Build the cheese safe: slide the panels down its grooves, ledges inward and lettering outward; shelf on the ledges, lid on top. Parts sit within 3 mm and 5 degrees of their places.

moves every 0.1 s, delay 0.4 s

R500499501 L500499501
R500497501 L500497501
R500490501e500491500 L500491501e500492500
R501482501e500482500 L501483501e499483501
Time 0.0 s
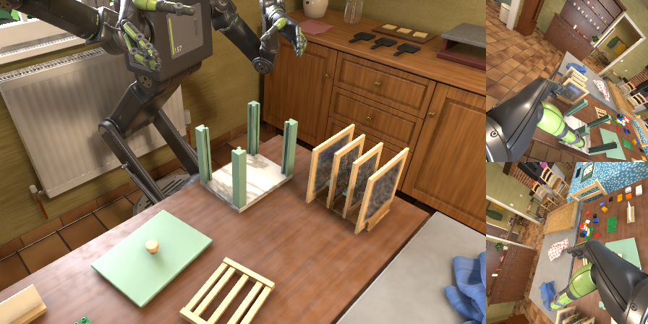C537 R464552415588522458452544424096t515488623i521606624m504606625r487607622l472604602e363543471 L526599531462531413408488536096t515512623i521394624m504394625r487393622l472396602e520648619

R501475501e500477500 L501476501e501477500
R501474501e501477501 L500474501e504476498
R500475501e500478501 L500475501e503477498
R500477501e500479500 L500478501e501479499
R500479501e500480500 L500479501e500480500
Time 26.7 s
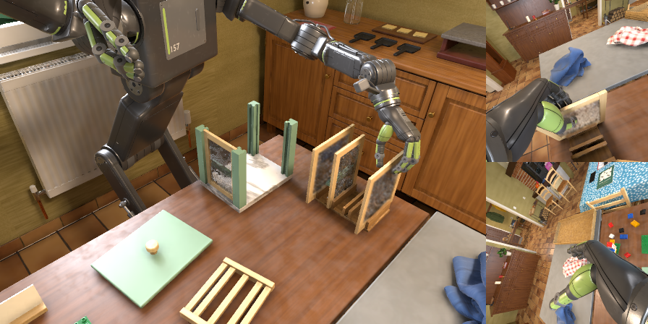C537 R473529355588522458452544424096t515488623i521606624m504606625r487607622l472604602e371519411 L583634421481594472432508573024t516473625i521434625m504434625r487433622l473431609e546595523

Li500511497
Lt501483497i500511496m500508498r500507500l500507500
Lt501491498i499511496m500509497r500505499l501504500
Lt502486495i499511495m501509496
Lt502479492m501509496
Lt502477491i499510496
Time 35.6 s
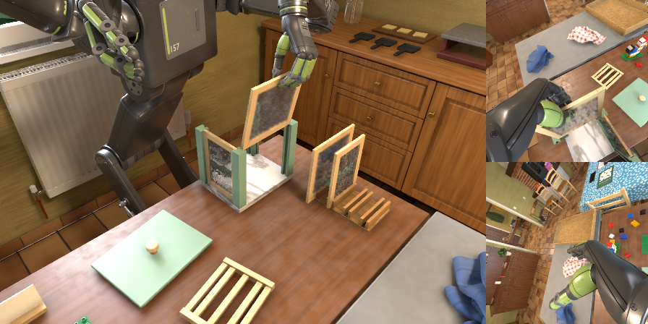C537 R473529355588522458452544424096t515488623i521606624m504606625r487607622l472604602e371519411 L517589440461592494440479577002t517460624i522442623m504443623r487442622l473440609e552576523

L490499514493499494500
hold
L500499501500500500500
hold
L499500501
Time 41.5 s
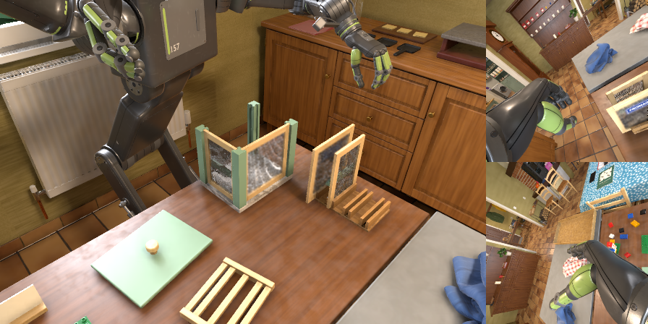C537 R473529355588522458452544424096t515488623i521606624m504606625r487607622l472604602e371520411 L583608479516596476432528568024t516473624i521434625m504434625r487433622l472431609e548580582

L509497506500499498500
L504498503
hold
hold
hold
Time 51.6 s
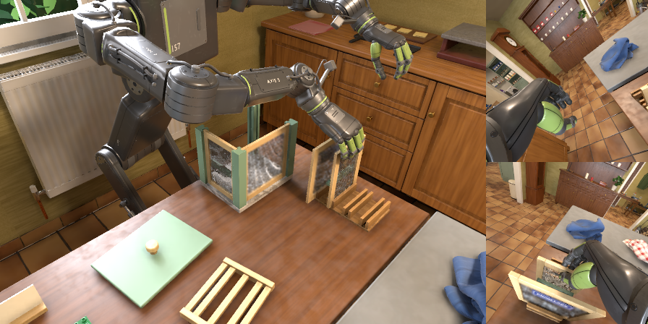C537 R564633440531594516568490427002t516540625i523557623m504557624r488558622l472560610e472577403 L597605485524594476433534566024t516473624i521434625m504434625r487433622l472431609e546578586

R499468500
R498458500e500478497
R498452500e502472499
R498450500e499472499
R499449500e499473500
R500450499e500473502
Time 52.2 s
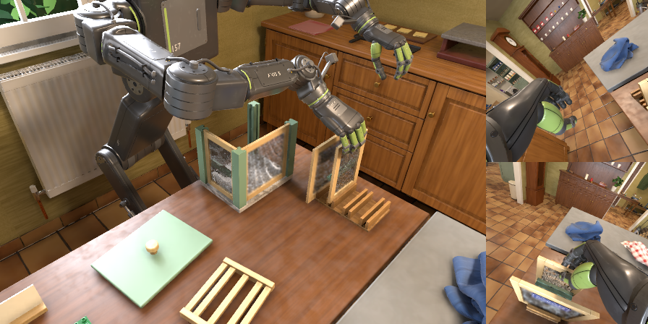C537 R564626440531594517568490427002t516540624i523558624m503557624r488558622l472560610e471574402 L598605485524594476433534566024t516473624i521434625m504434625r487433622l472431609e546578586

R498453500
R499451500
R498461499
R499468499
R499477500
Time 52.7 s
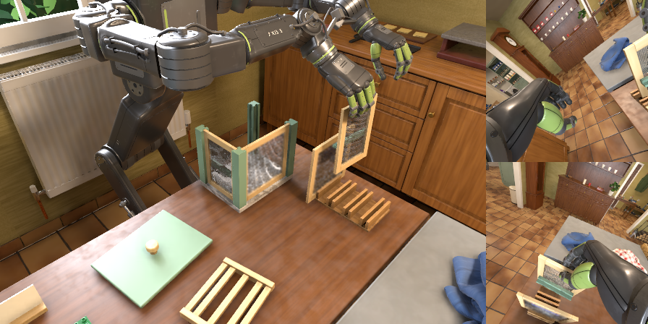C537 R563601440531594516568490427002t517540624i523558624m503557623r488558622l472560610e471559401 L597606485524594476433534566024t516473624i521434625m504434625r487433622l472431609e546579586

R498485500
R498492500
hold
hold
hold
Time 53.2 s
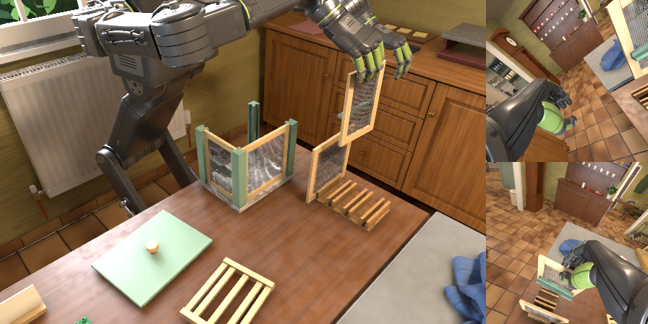C537 R564581440531594516568490427002t517540624i523558624m503557623r488558622l472560610e471550403 L597605485524594476433534566024t516473624i521434625m504434625r487433622l472431609e546578586

R497499501500498500500
R494499503500496500500e497499497
R491498505500493500500e494497495
R488498507499490500500
R485499509499486500500
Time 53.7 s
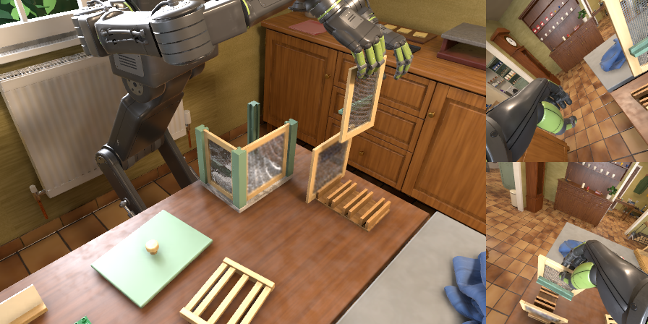C537 R564579440531594516568490427002t517540624i523558624m503557623r488558622l472560610e471549403 L597605485524594476433534566024t516473624i521434625m504434625r487433622l472431609e546578586

R482499511500484500500
R481499512500483501500
R481498513500481501500
R481498514500481501500
R481498513499481501500
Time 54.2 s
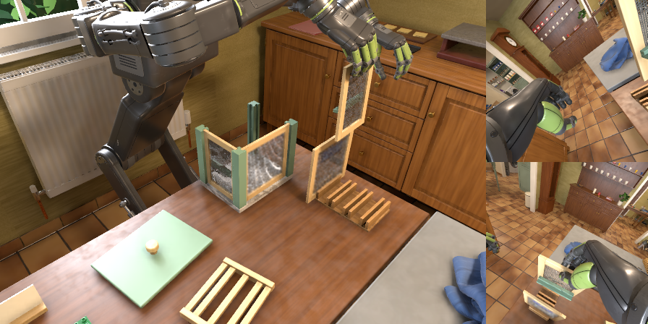C537 R559579443528594520579489439002t517540624i523558624m503557623r488558622l472560610e467549399 L597605485524594476433534566024t516473624i521434625m504434625r487433622l472431609e546578586

R481498513499481501500
R481498514500482501500
R480499514500482501500e492503494
R480499513500481500500
R481498513500481500500
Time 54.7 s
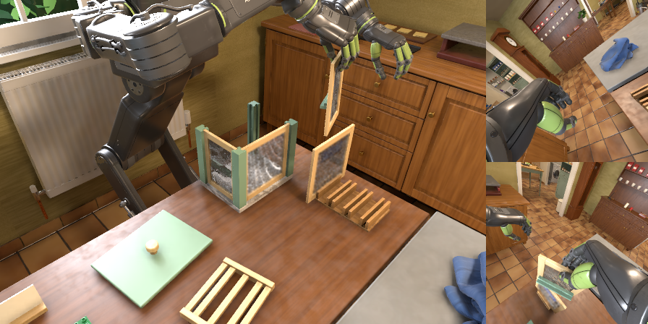C537 R549579451518595527595491470002t517540624i523558624m503557623r488558622l472560610e461552394 L597605485524594476433534566024t516473624i521434625m504434625r487433622l472431609e546578586

R481499514500481501500
R481499514499481501500
R481498514499482501500
R481498514499482501500
R480499514500481501500
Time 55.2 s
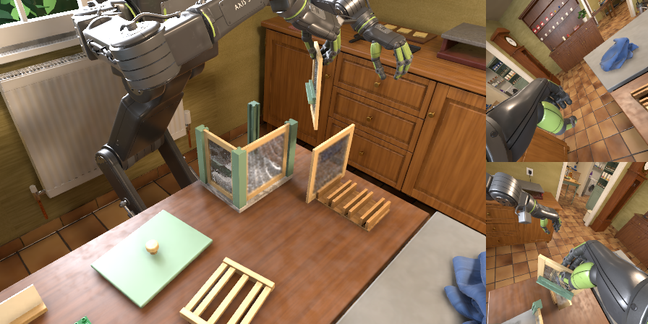C537 R539579458507595531600491505002t517540624i523558624m503557623r488558622l472560610e457554391 L597605485524594476433534566024t516473624i521434625m504434625r487433622l472431609e546578586

R480499514500481501500
R481498514500481501500
R482499513499483501500
R483499512499484500500
R485499511500486500500e506502504
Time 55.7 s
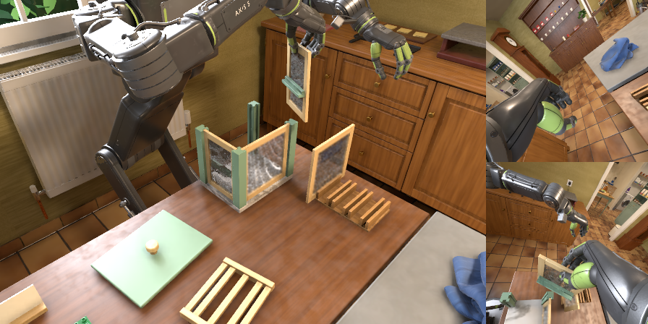C537 R529579466494595529592494539002t517540624i523558624m503557623r488558622l472560610e458558391 L598605485524594476433534566024t516473624i521434625m504434625r487433622l472431609e546578586

R487499510500488501500
R489501507500490501500
R492503505500493500500
R495505503500496500500
R496506501
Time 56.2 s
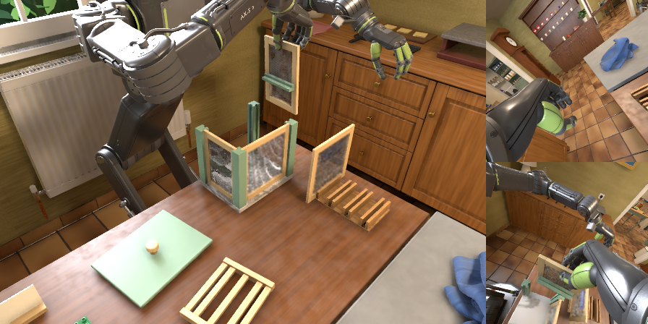C537 R520579473485596525575495566002t517540624i523558624m503557623r488558622l472560610e461560393 L598605485524594476433534566024t516473624i521434625m504434625r487433622l472431609e546578586

R497504500
hold
hold
R500502501
R501505502499501499500
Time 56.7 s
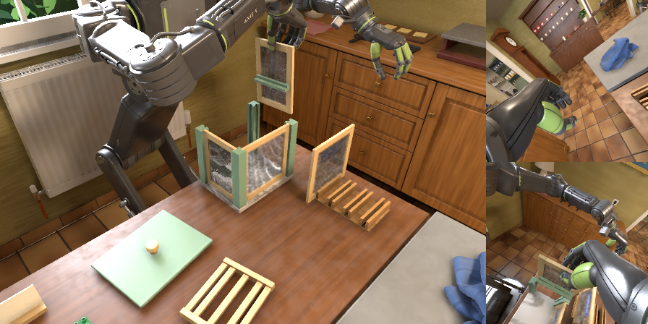C537 R516581476481596522567496574002t517540624i523558624m503557623r488558622l472560610e462562394 L597605485524594476433534566024t516473624i521434625m504434625r487433622l472431609e546578586

R500506502
R499505501500501500500
R499504500
R498503499
R496501501
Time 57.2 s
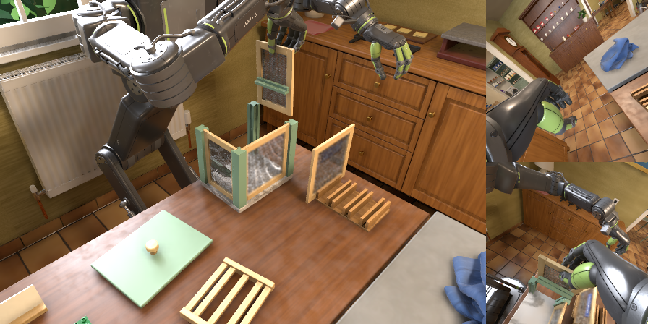C537 R517583476481596522567496574002t517540624i523558624m503557623r488558622l472560610e463563394 L597605485524594476433534566024t516473624i521434625m504434625r487433622l472431609e546578586

R495500503
R494499502
R495498500
R495498498
R495499498500499500500
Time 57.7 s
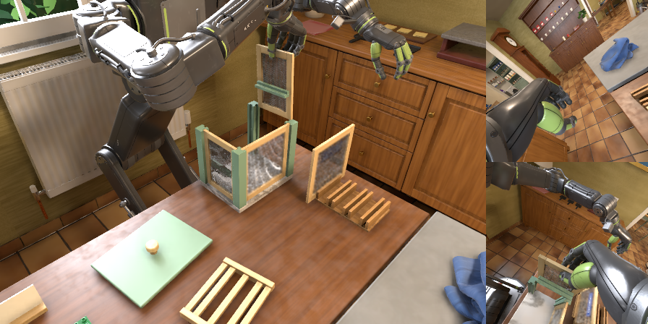C537 R517586477482596522568496573002t517540624i523558624m503557623r488558622l472560610e462564394 L597605485524594476433534566024t516473624i521434625m504434625r487433622l472431609e546578586

R496499498500498500500
R496499497501498500500
R494499495503498498500
R491500493505498495500
R488501490507498493500
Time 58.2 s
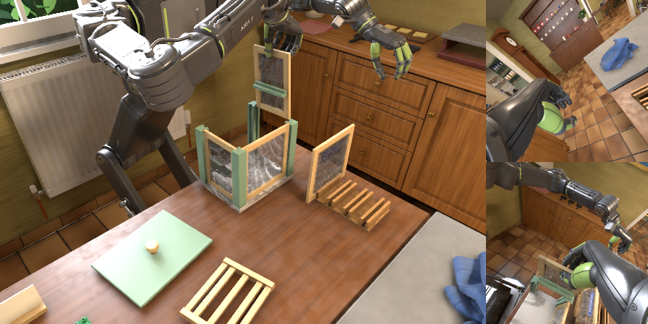C537 R515586477482596522568496573002t517540624i523558624m503556623r488558622l472560610e462564393 L597605485524594476433534566024t516473624i521434625m504434625r487433622l472431609e546578586

R487502488508499493500
R489502489508499494500
R491501492506499495500
R495500496
hold
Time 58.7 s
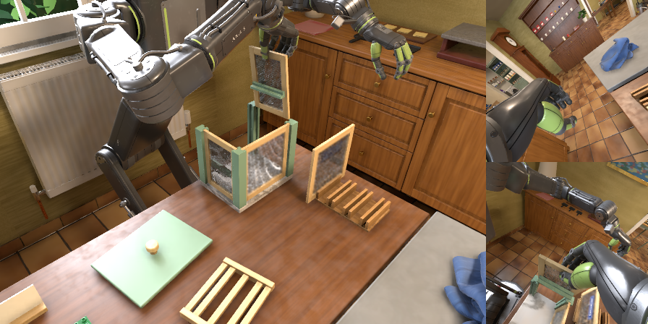C537 R512586474487595528564487575002t517540624i523558624m503556623r488558622l472560610e456570389 L598605485524594476433534566024t516473624i521434625m504434625r487433622l472431609e546578586

hold
hold
R500499498501499501500
R501500497502499501500
R501500497502500501500
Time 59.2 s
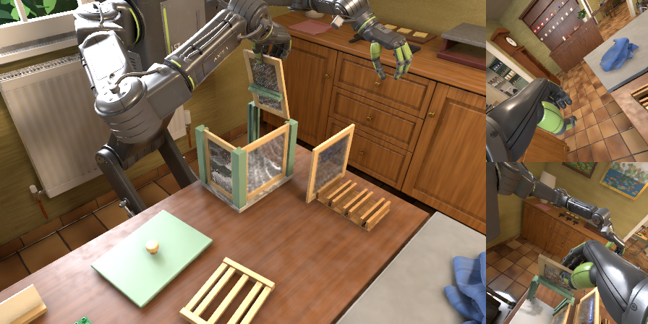C537 R509587471493593536562476574002t517540624i523558624m503556623r488558622l472560610e448575386 L597605485524594476433534566024t516473624i521434625m504434625r487433622l472431609e546578586

R499499497502502501500e496498498
R498499498501503501500
R497500498501503501500
R498500497501502501500
R501500498500501502500
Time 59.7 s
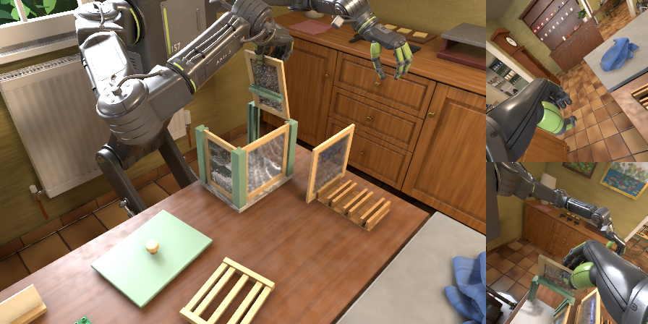C537 R510587470491592537562476574002t517540624i523558624m503556623r488558622l472560610e448577386 L597605485524594476433534566024t516473624i521434625m504434625r487433622l472431609e546578586

R509500506496499506500
R515500513493498509500
R512499510494499506500
hold
R498499500
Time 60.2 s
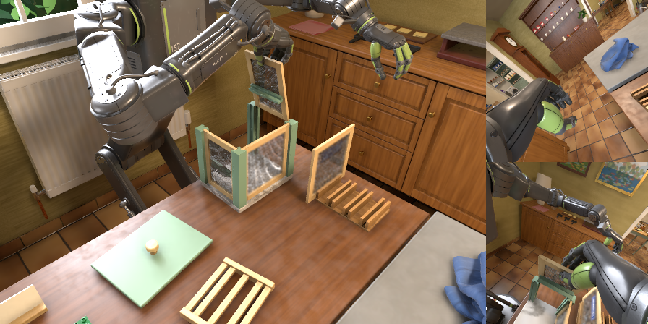C537 R510588469491591539566476571002t517540624i523558624m503557623r488558622l472560610e446576385 L597605485524594476433534566024t516473624i521434625m504434625r487433622l472431609e546578586

hold
hold
R499499500500500500500
R501501501499500501500
R502505503498500502500
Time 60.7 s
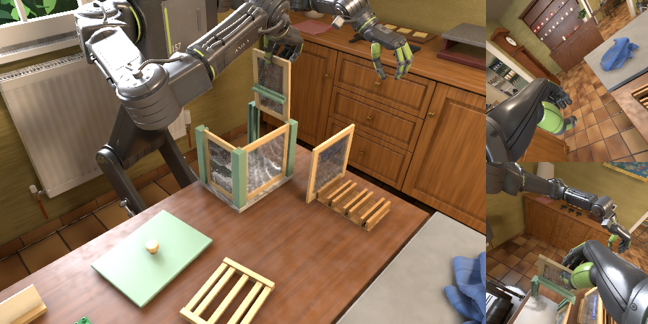C537 R515588473482593532566487574002t517540624i523558624m503556623r488558622l472560610e456572390 L598605486524594476433534566024t516473624i521434625m504434625r487433622l472431609e546578586

R504509505497500504500
R505512507496499505500
R504518506496499504500
R502527503
R500534500
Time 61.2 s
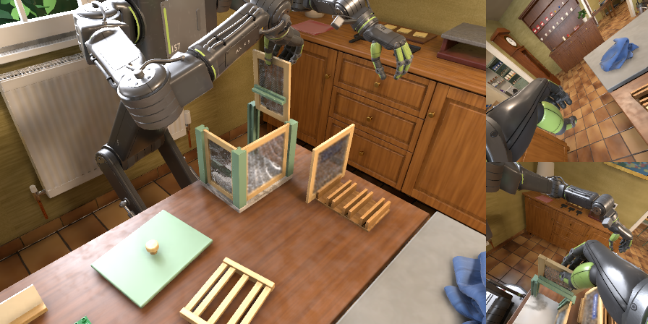C537 R515589473481593531566489574002t517540624i523558624m503557623r488558622l472560610e457571390 L598605485524594476433534566024t516473624i521434625m504434625r487433622l472431609e546578586

R498538499e495520500
R497539499e494519500
R498539500e495519501
R499537501
R498534500
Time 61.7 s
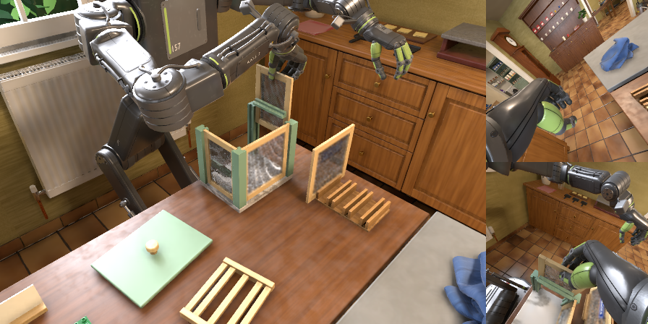C537 R517602475475593526566497575002t517540624i523558624m503556623r488558622l472560610e461576393 L598605486524594476433534566024t516473624i521434625m504434625r487433622l472431609e546578586

R498527500
R498521499
R498514500
R498509500
R499504500
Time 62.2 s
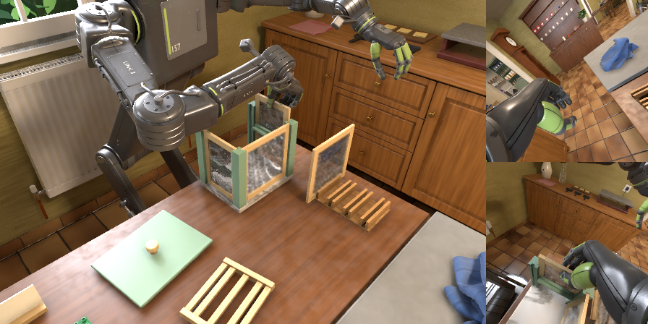C537 R517623475475593526566497575002t517540624i523558624m503556623r488558622l472560610e458586394 L597605485524594476433534566024t516473624i521434625m504434625r487433622l472431609e546578586

R499501499
hold
hold
hold
Rt499504498i499494498m501494497
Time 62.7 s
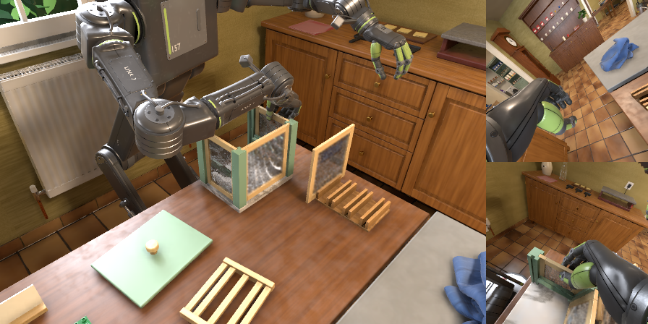C537 R517631475475593526566496575002t517540624i523558624m503556623r488558622l472560610e457591395 L597605485524594476433534566024t516473624i521434625m504434625r487433622l472431609e546578586

Rt499500500i500499500m500499500
Rt500498500i500502500m500502500r500502500l500502500
R498497499t500497500i501505500m499505500r500505500l500505500
R498491499t500489499i500510500m500509500r500509500l500508500
R498483500t499489499i499512501m500510501l500507500
R499477501t499492500i498506502m501505502
R499475501t499497500i498499501
R499478500i499495501
R498485500t499500500
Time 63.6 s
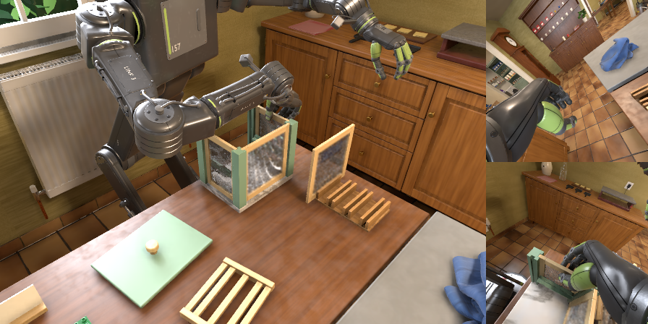C537 R517629475475593526566496575012t517535625i523563624m503561623r488562622l472564610e457590395 L597605485524594476433534566024t516473624i521434625m504434625r487433622l472431609e546578586

R498492500
hold
hold
hold
hold
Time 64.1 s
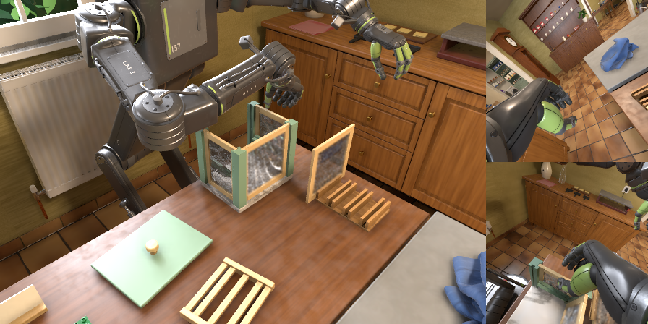C537 R517619475475593526566496575024t516527624i521566626m504566625r488567622l472569610e458585394 L597605485524594476433534566024t516473624i521434625m504434625r487433622l472431609e546578586

hold
R501499498500503500500 L499492499
R503499496500506500500e498497498 L499485499
R506499493500510500500e496494496 L499477499
R509499492500513499500 L499471499
R511500490500516499500 L499471499
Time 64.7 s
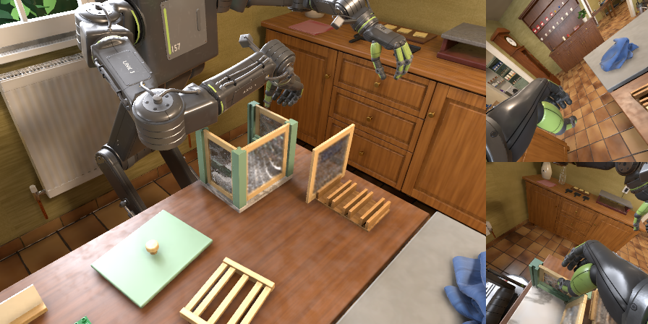C537 R517618475475593526566496575024t515527624i521566626m504566625r488567622l472569610e458585394 L597605485524594476433534566024t516473624i521434625m504434625r487433622l472431609e546578586

R512500489500518499500 L499474499
R513499489499519499500 L499481499
R513499489499519499500 L499488500
R513499489500519500500 L499494500
R513499489500519500500
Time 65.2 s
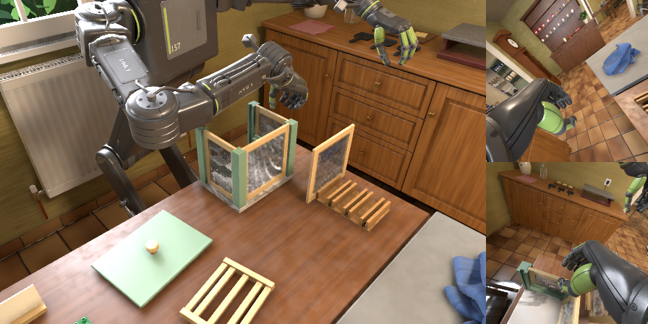C537 R522619472481593531580496560024t515527624i521566626m504566625r488567622l472569610e456583392 L598594485524594476433534566024t516473624i521434625m504434625r487433622l472431609e548575584

R512499489499519499500 L498498499
R512500489499519499500
R513500489500519499500
R513499490500519500500
R513499490500519500500e507500504
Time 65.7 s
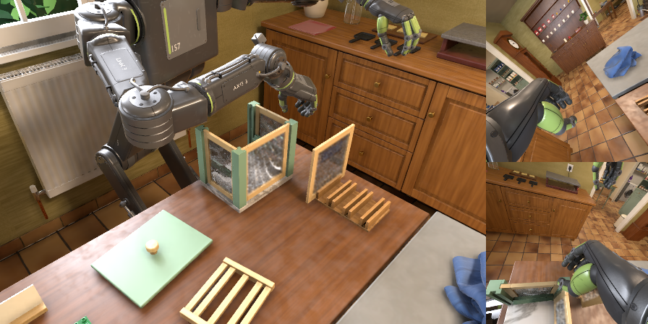C537 R530619466494594535596496528024t515527624i521566626m504566625r488567622l472569610e454582390 L598588485524594476433534566024t516473624i521434625m504434625r487433622l472431609e548573583

R513499490500520499500
R513499490499520499500
R512500490499519499500
R513500489499519499500
R513499490500519499500
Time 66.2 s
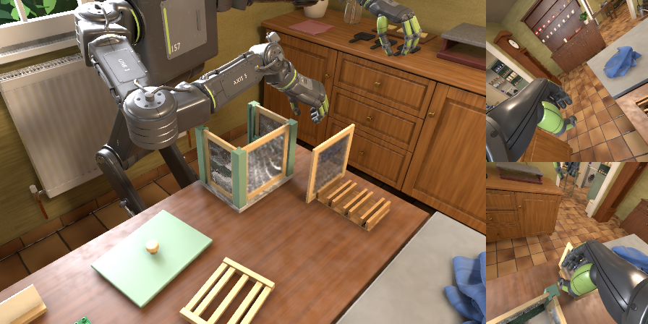C537 R539619460507594534600495492024t515527624i521566626m504566625r488567622l472569610e456582392 L598588485524594476433534566024t516473624i521434625m504434625r487433622l472431609e549573583

R513499490500519500500
R513500490499518500500e515499511
R512499491499517499500
R510499492500516499500
R508500493500514500500
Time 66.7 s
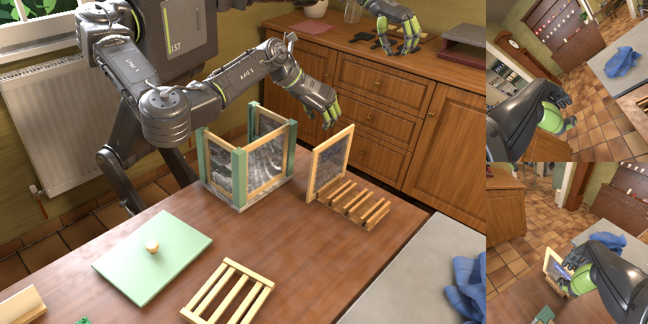C537 R547619454520594528590494457024t515527624i521566626m504566625r488567622l472569610e461585396 L598588485524594476433534566024t516473624i521434625m504434625r487433622l472431609e549573583

R507502494499510500500
R504505497499506500500
R500508499500503500500
R498506500 L498499500
hold
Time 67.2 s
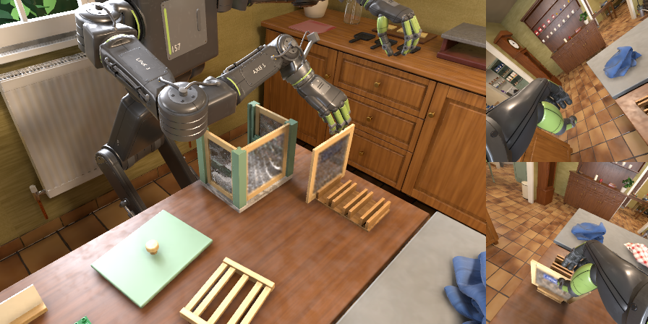C537 R554619449528594520572493431024t515527624i521566626m504566625r488567622l472569610e468585402 L598588485524594476433534566024t516473624i521434625m504434625r487433622l472431609e549573583

hold
hold
R499503500500500499500
R499507500
R499512500
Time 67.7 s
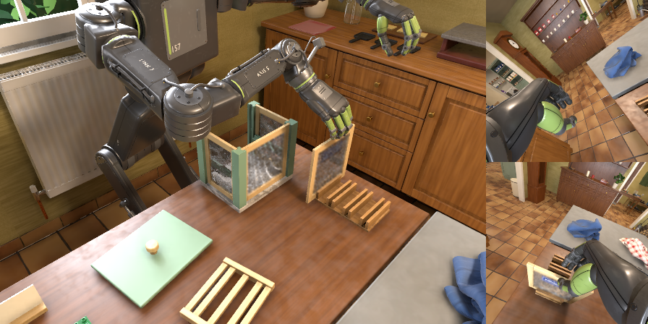C537 R555622448529594518568493427024t515527624i521566626m504566625r488567622l472569610e469587404 L598588485524594476433534566024t516473624i521434625m504434625r487433622l472431609e549573583

R498515500e498506501
R498516500e498506501
R499514500e498506501
R498511500
R498506500
R499503499
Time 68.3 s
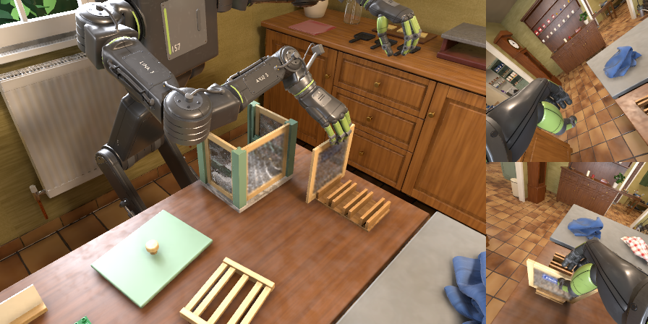C537 R556628448529594518568493427024t515527624i521566626m504566625r488567622l472569610e468590404 L598588485524594476433534566024t516473624i521434625m504434625r487433622l472431609e549573583

R499500500
hold
hold
Rt501507500i500494500m500493500r500493500l500493500
Rt501514499i500488497m500491498r500494500l500492500
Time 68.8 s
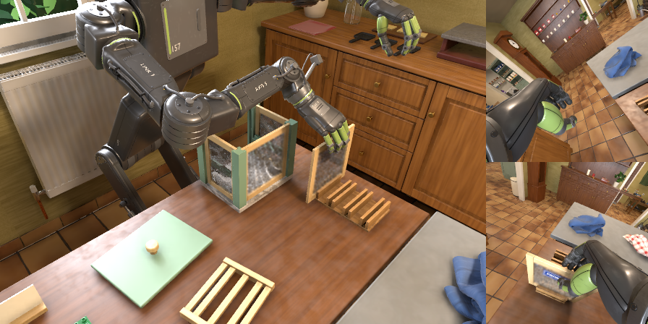C537 R556633448530594518568493427024t515527624i521566626m504566625r488567622l472569610e468592404 L598588485524594476433534566024t516473624i521434625m504434625r487433622l472431609e549573583

Rt502515498m500491497r500493500l500492500
Rt502514498i499489496m500490496r500495500
Rt502516496i499489495m500491497
Rt502519494m500491496
Rt502523491m501490495
Rt502524491m501490494
